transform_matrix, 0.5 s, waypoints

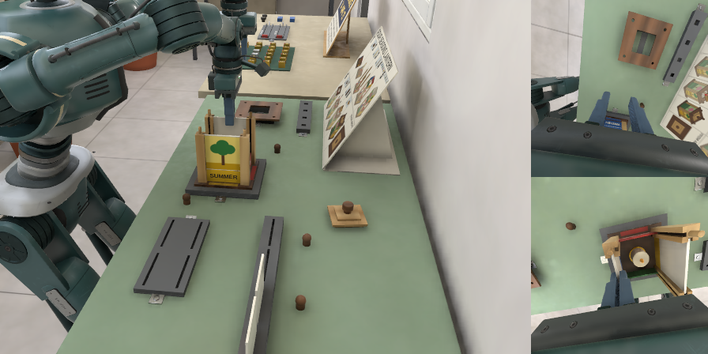R 363 121 136, 1 0 -100, 2 -100 0, 3. L 342 336 215, 0 0 -100, 100 1 0, 34. Base. Camera 564 -963 621, -9 86 -51, 99 11 1
right matrix: 1.000 0.019 0.006 0.363 0.019 -1.000 0.003 0.121 0.006 -0.003 -1.000 0.136; gripper: 0.003
left matrix: -0.006 1.000 0.001 0.342 1.000 0.006 0.001 0.336 0.001 0.001 -1.000 0.215; gripper: 0.034
base: 0.000 0.000 0.000

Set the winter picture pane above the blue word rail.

right matrix: 1.000 0.019 -0.003 0.363 0.019 -1.000 0.004 0.121 -0.003 -0.004 -1.000 0.136; gripper: 0.018
left matrix: -0.006 1.000 0.000 0.342 1.000 0.006 0.001 0.336 0.001 0.000 -1.000 0.215
